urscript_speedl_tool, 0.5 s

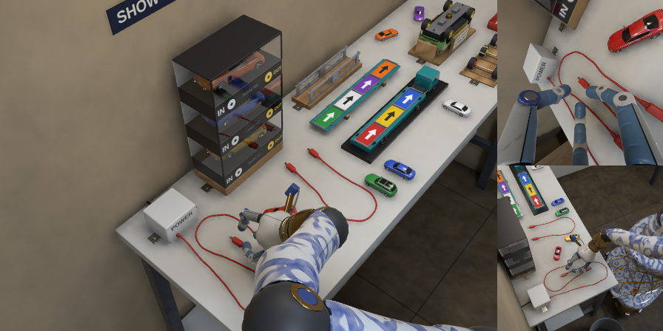R -45 893 627, -54 71 45, 54 71 -46, 25, tips 0 -24 146, 16 10 146, -16 9 146. Base. Camera 955, -4 73 68, 100 6 0

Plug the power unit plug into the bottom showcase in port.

speedl(in_tool([0.001, 0.000, 0.080, 0.00, 0.00, 0.00]), a=5)
rq_move(212)
set_thumb([0.000, 0.008, -0.001])
set_index([0.000, 0.001, -0.001])
set_middle([0.001, 0.001, -0.001])
set_base([0.000, 0.000, 0.000])
